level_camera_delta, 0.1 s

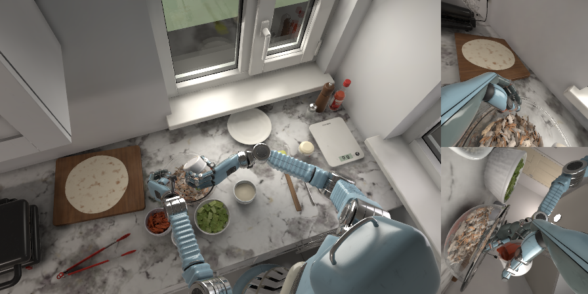R -79 1049 464, -83 20 52, -54 -6 -84, 81, tips 16 38 130, 25 135 127, 6 135 127, -11 132 122, -28 131 106. L -201 1125 475, 43 51 75, 88 -41 -24, 1, tips 17 -82 125, 25 -97 126, 6 -101 127, -11 -100 122, -28 -98 106. Camera 1194, 1 88 47, 100 -1 0

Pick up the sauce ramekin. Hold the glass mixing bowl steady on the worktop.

R500500500500500500485t500508501i499489501m500494500r500498500 L500499499500500500499t501492497i499506498m500504499r500502500l500499500
